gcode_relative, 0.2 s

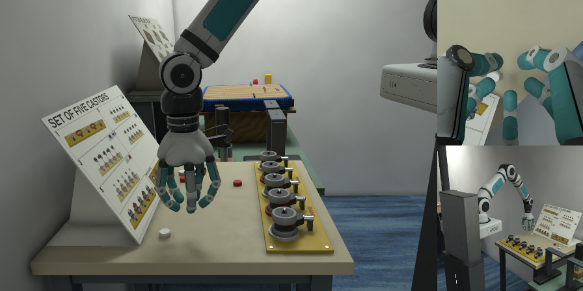R 648 52 82, 0 0 -100, 52 85 0, 37, tips 0 -26 146, 26 -8 146, 15 20 146, -16 22 146, -25 -8 146. Base. Camera 662 682 399, -12 -94 -31, -99 13 -4

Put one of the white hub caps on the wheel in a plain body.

G91 G1 X35.2 Y-6.9 Z-6.7 A0.2 B0.0 C-0.6 S30.6
M100 (thumb) 0.0 1.8 -1.1
M100 (index) -3.3 0.9 -1.6
M100 (middle) -2.1 -2.4 -0.9
M100 (ring) 1.9 -2.5 -1.6
M100 (little) 2.3 0.9 -0.2
